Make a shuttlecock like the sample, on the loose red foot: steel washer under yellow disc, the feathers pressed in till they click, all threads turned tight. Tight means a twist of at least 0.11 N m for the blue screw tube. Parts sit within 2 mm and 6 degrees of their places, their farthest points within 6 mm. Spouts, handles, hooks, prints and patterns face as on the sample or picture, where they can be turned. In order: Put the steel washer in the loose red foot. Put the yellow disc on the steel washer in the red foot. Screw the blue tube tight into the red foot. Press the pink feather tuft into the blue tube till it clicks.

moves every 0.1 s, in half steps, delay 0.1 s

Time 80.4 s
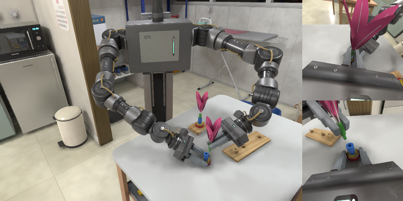C529 R549649395584542466463500407038e441599453 L546631395414547481478500598011e626573468

hold
hold
L500504502
L498510502
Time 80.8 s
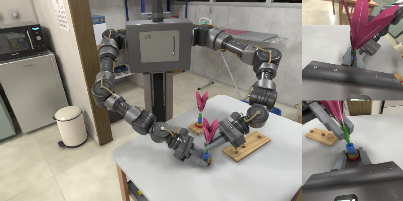C529 R549649395584542466463500407038e441599453 L545631395414547481478500598011e625574468

L498512500
L500512500
L500512500
L500514500
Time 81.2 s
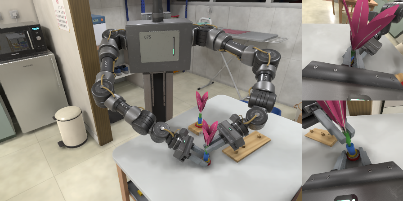C529 R549649395584542466463500407038e441599453 L545634395414547481478500598011e624575468

L500516500
L500516502
L500510500
L500508500500500500500
